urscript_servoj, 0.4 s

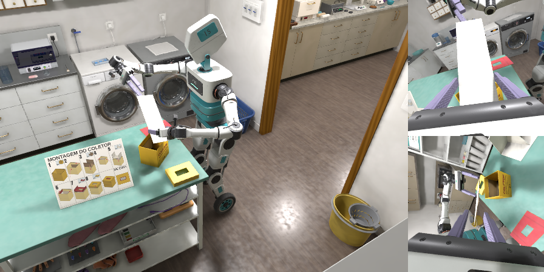R joints 88 22 -47 57 -60 106 30, 505 -56 373, -31 76 -57, 20 -53 -82, 46. L joints 70 67 -67 93 -40 62 -83, 501 185 233, 15 -89 -43, -98 -6 -21, 108. Torso joints 391. Base. Camera 1027 1618 1348, -40 -68 -61, -86 50 1
servoj([1.5294, 0.3911, -0.8238, 0.9874, -1.0403, 1.8415, 0.5208]) # right
rq_move(164) # right
servoj([1.2211, 1.1705, -1.1771, 1.6255, -0.6911, 1.0877, -1.4529]) # left
rq_move(40) # left
set_torso([0.391])
set_base([0.000, 0.000, 0.0000])

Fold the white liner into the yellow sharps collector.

servoj([1.4847, 0.3465, -0.8456, 1.0214, -1.0698, 1.7599, 0.5160]) # right
rq_move(53) # left
set_base([0.000, 0.000, -0.0001])
